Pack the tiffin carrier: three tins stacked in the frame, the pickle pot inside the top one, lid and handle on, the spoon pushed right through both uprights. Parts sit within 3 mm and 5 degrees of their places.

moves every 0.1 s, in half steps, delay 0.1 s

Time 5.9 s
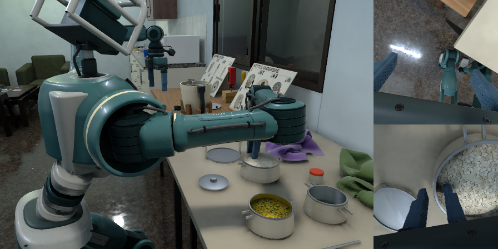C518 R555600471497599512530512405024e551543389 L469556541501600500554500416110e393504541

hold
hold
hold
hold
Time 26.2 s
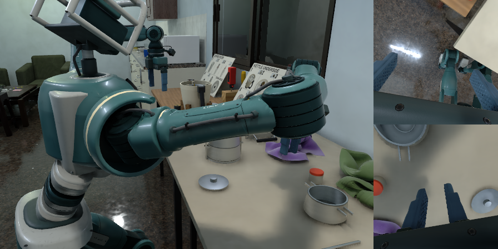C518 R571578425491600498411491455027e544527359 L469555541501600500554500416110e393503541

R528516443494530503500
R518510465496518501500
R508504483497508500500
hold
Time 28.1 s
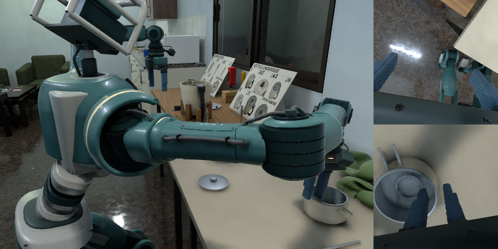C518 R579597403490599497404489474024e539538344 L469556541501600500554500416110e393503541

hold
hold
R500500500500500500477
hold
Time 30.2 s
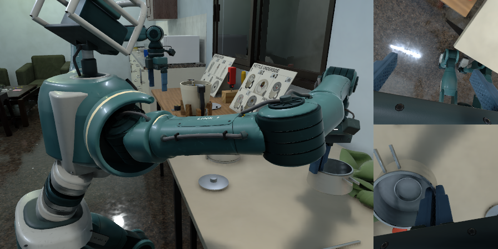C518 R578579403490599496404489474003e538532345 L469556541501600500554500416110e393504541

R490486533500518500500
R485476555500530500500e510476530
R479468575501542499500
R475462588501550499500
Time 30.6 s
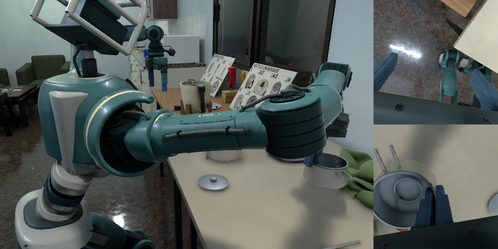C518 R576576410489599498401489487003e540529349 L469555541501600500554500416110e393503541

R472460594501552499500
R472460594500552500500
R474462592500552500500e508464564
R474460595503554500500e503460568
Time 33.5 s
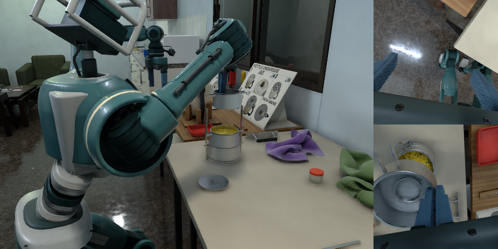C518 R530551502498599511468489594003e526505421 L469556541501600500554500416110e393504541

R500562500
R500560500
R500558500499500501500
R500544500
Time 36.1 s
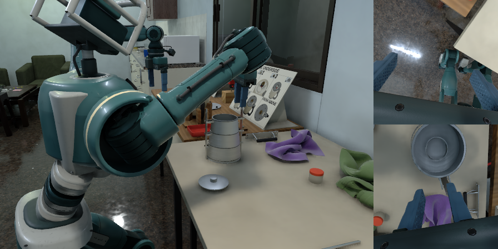C518 R548559489498600509470491595034e535509410 L469556541501600500554500416110e393504541

R586488436496502499506e513502470
R586496436496500499500
R587502437496500499506
R586518439496502499500
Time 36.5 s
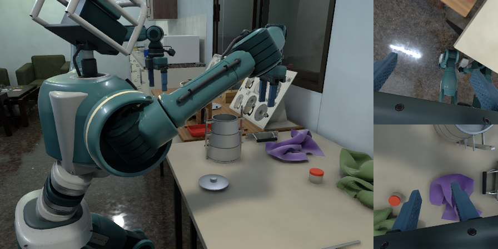C518 R567556476499600506471494595046e538510403 L469556541501600500554500416110e393504541

R582530440496502499506
R579544443496502499500
R573556446496502499506
R568568451497502497500
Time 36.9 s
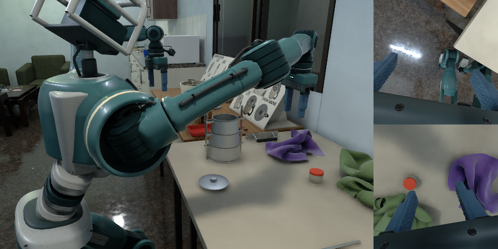C518 R585562462499600503472497596058e542516399 L469555541501600500554500416110e393504541

R563574456497502497505
R558574459496502499500
R551568463
R538550473499500499500
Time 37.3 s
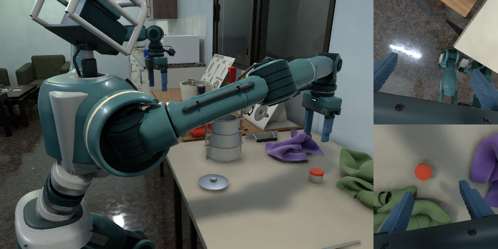C518 R599578452500600501473499596069e546526398 L469555541501600500554500416110e393504541

R525530483
R511514491499500499500
R503504497499500499504
hold
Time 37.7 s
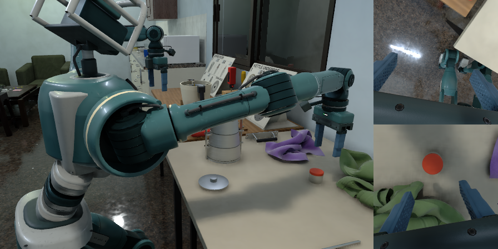C518 R605586448500600500473500596069e548531399 L469556541501600500554500416110e393504541

hold
hold
hold
R493516499500500500493
R484534496500500500486
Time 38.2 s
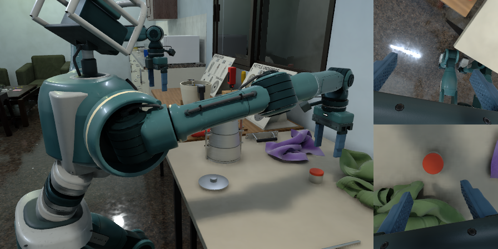C518 R605586448501600500473500596073e548531399 L469556541501600500554500416110e393504541

R476550493
R473556493e505500469
R482554496e504506482
R491544497
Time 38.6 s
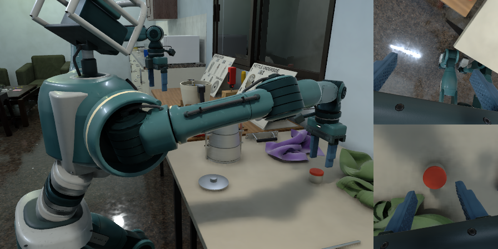C518 R602594447501600499473501596059e549531392 L469556541501600500554500416110e393503541

R497538500
R500530500
R500516500
hold
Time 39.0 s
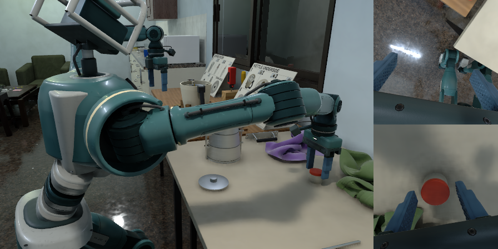C518 R600603447501600500473501596059e550535392 L469556541501600500554500416110e393503541

R500500500
R500500500500500500460
R500500500500500500460
R500500500500500500460
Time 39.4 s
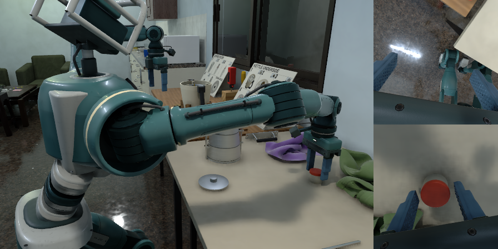C518 R600605447501600500473501596050e550535392 L469556541501600500554500416110e393503541

R500500500500500500460
R500500500500500500490
R500500500500500500490
R500494500500500500490
R500482500
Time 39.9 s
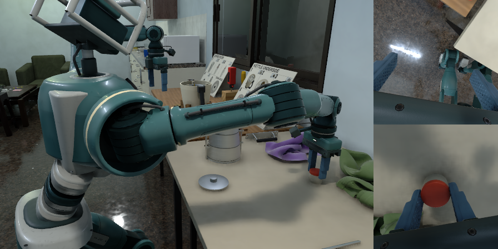C518 R600605447501600500473501596040e550535392 L469556541501600500554500416110e393503541

R500464500
R500446500
R500436500
R500434500
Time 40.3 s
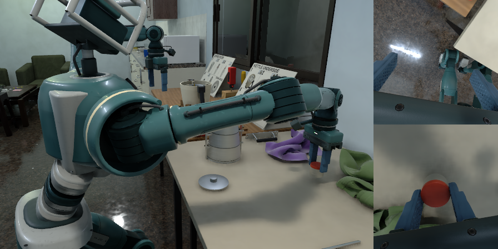C518 R600597446501600500473501596039e549532391 L469556541501600500554500416110e393503541

R499446501
R499462501
R500480500
R500492500
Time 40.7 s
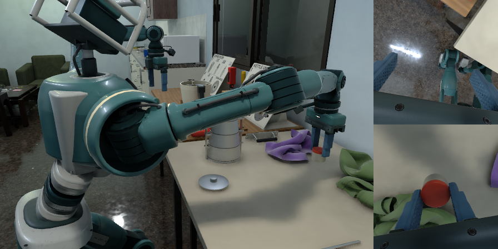C518 R600586447501600500473501596039e548527391 L469556541501600500554500416110e393503541

hold
R500500500
hold
R494496503
R483488511
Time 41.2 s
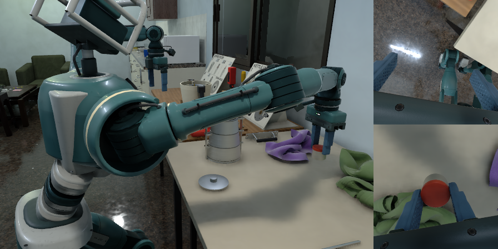C518 R600585447501600500473501596039e548527391 L469556541501600500554500416110e393503541

R466474526
R448460539
R434450547
R428446553e482460516
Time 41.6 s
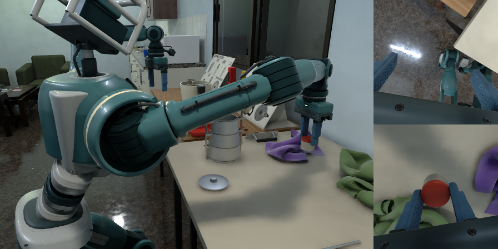C518 R591578453501600499473501596039e546523391 L469556541501600500554500416110e393503541

R427446554e479458521
R425446553
R427446551
R428446553
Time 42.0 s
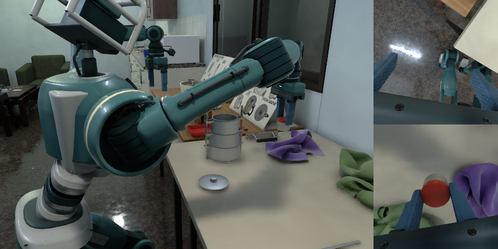C518 R574566464501600499473501596039e542514395 L469555541501600500554500416110e393503541

R428448553
R431450550
R445460541
R463472529
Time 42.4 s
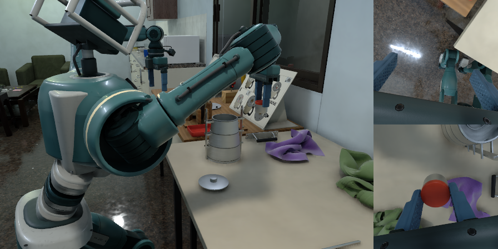C518 R559555476501600499473501596039e537507403 L469556541501600500554500416110e393503541

R480484514
R492494506
hold
R500500500
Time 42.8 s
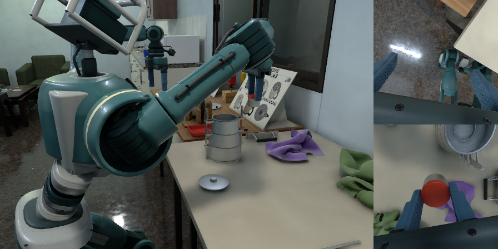C518 R555552478501600499473501596039e535506406 L469556541501600500554500416110e393503541

hold
R493500504
R482502513
R461504526
R438506540
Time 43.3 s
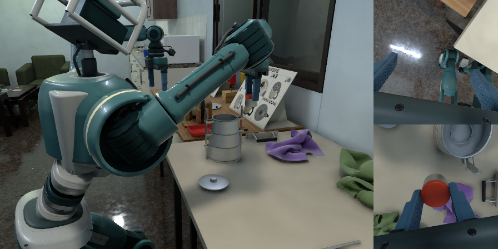C518 R552552480501600500473501596039e534505407 L469556541501600500554500416110e393503541

R425510550
R423518553e472492543
R437538541500500500500
R463562523
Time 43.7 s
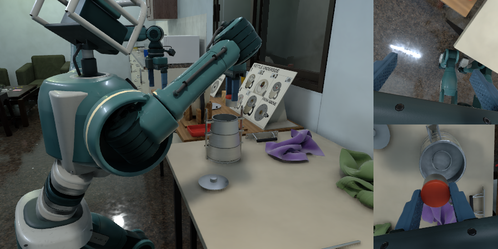C518 R536556491501600499473501596039e529504415 L469556541501600500554500416110e393503541

R485578510
R497576503
R500562500
R501542499
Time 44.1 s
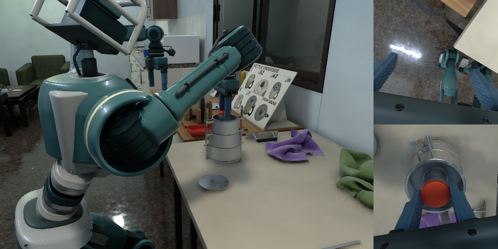C518 R532572493501600499473501596039e531508418 L469556541501600500554500416110e393503541

R500528500
R500520500
R500514500
R500506500
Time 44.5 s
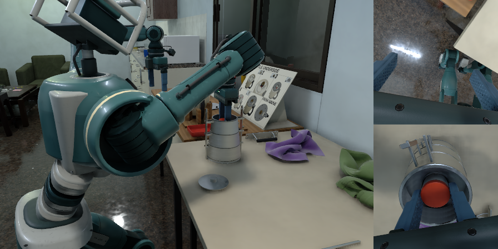C518 R533578493501600500473501596039e532511418 L469556541501600500554500416110e393503541

hold
hold
R500500500500500500515
R500500500500500500508
hold
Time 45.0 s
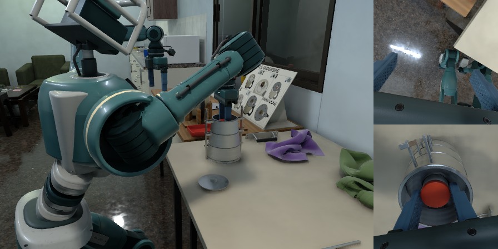C518 R533578493501600500473501596046e533511418 L469556541501600500554500416110e393503541

hold
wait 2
R500484500
R500466500
R500450500
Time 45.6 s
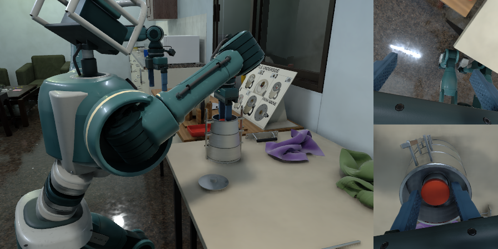C518 R533576493501600500473501596047e532511418 L469556541501600500554500416110e393503541

R500440500
R500444500
R500458500
R499478493
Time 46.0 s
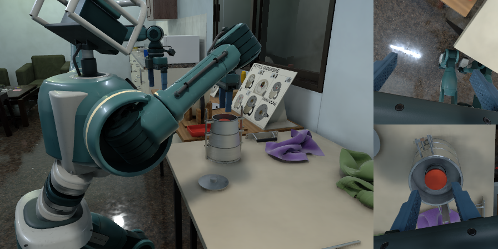C518 R533564493501600500473501596047e530507417 L469556541501600500554500416110e393503541

R496496482
R493508459
R492512436
R488518418e515480422
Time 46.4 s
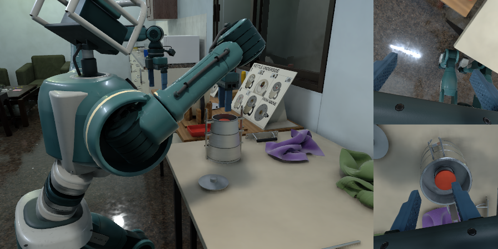C518 R531564486502600500473501596047e531505413 L469556541501600500554500416110e393503541

R485526407500500500503
R485536407
R487548411
R487558419499500501496
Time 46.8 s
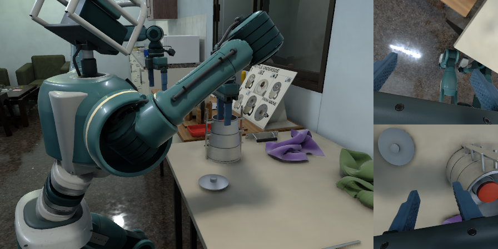C518 R529570467502600500473500596050e535502394 L469555541501600500554500416110e393504541

R487564425
R488564429
R490558436
R493542453
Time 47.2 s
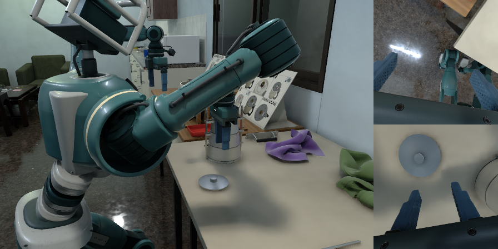C518 R527584450502600500473501596046e538506380 L469556541501600500554500416110e393504541

R496526470
R498512487
R500504497
hold
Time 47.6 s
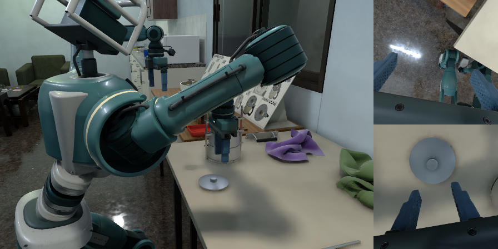C518 R526589445502600500473501596046e539508375 L469556541501600500554500416110e393504541

hold
R491514497500500500497
R483532494500500500492
R476548493
R474558492e507506524
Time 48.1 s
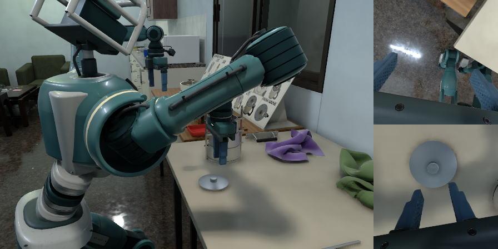C518 R524593444502600500473501596038e540509376 L469556541501600500554500416110e393503541

R480554494e507510524
R489542497
R497536500e516526510
R500530500e518536504
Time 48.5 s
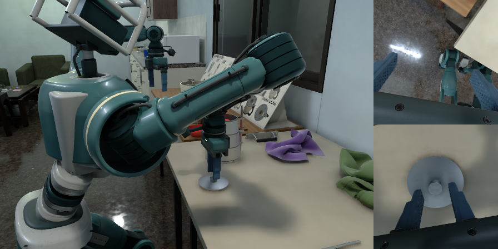C518 R520604443502600500473501596038e542512381 L469556541501600500554500416110e393504541

R501516499e511522497
Re503508497
R500500500
R500502500500500500462
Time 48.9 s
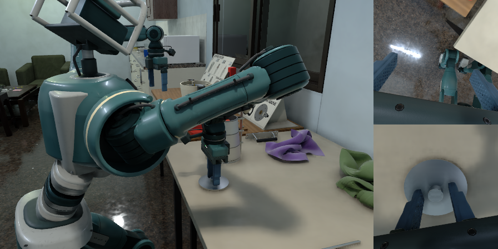C518 R520608443502600500473501596038e544517381 L469556541501600500554500416110e393503541

R500500500
hold
hold
hold
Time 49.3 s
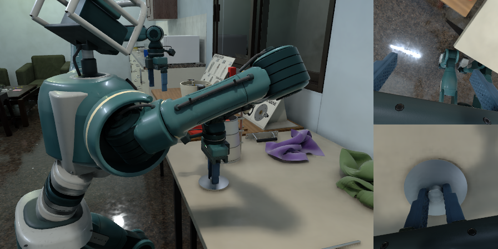C518 R520608443502600500473501596021e544517381 L469556541501600500554500416110e393504541

hold
hold
R500490500
R500476500
R500454500
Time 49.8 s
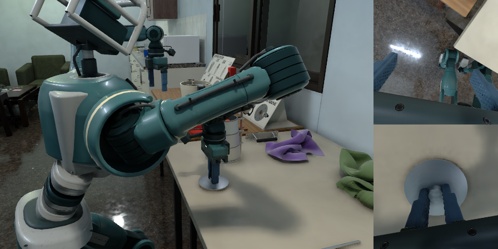C518 R520608443502600500473501596020e544517381 L469556541501600500554500416110e393504541

R500440500
R500436500
R500440500
R500454500
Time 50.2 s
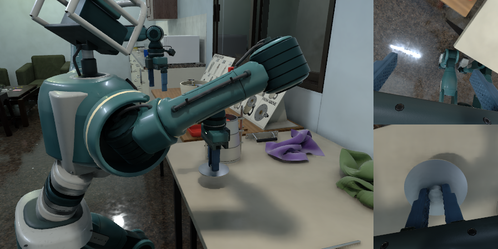C518 R520595443502600500473501596020e542512376 L469556541501600500554500416110e393503541

R500470500
R499486501
R500496500
hold
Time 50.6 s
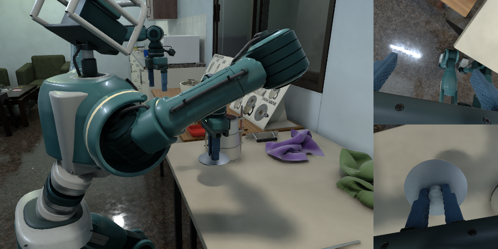C518 R520588443502600500473501596020e540510374 L469556541501600500554500416110e393503541

hold
R504488507500508500500
R509474517500516500500e492482509
R513460524500524500500e487476513
R517450528500532500500e486476514
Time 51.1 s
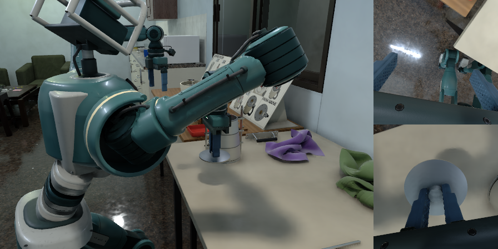C518 R521585444502600500479501598020e539508375 L469555541501600500554500416110e393503541

R519446532500534500500e486476517
R519446535500534500500e486476520
R519446532500534500500e485478521
R519446532500534500500e483478520
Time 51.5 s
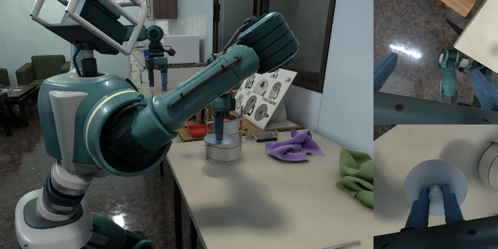C518 R525574451502600499504501600020e536503378 L469556541501600500554500416110e393503541

R519446532500534500500e483478523
R519446532500534500500
R519446532500534500500
R517448531500532500500
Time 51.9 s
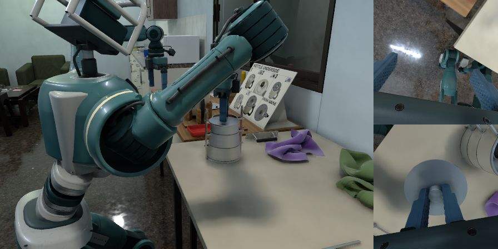C518 R529562458501600499530500595020e532498384 L469555541501600500554500416110e393504541

R514458525501526499500
R509472517501518499500
R506486508
R503496503500502500500
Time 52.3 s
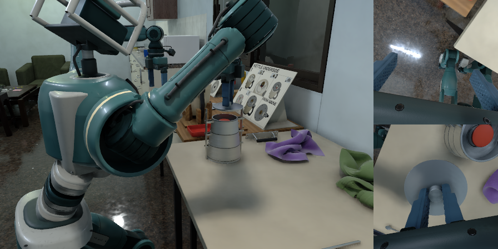C518 R531553464502600499549500587020e529495388 L469556541501600500554500416110e393504541

hold
hold
hold
R500502514
R502502533
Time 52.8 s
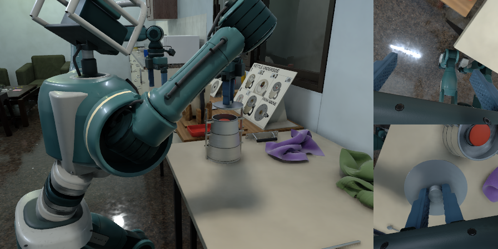C518 R532552464502600499549500587020e529495389 L469556541501600500554500416110e393504541

R502504555
R503506574
R505508586
R504512590
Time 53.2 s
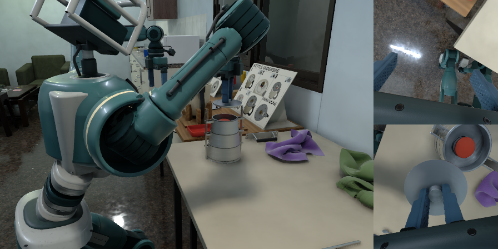C518 R532553476501600499549500587020e529496400 L469555541501600500554500416110e393504541

R503532576
R503550554
R503558528
R501554507
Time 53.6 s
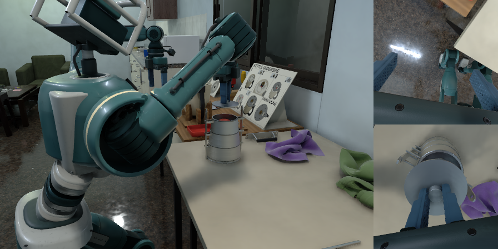C518 R532560492501600499549500587020e527502417 L469556541501600500554500416110e393504541

R500540500
R500526500
R500520500
R500516500
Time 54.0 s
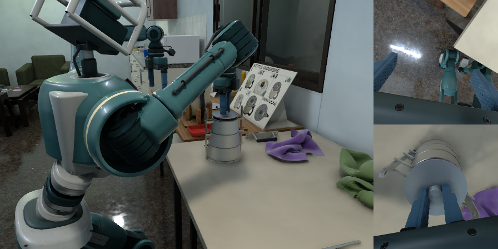C518 R532569493501600499549500587020e529506418 L469556541501600500554500416110e393504541

hold
R500502500
hold
hold
R500502500500500500515
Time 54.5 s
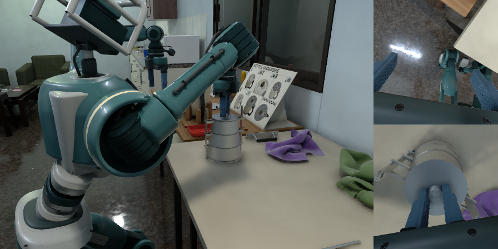C518 R532571493501600500549500587020e529506418 L469556541501600500554500416110e393504541

hold
hold
hold
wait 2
R500488500
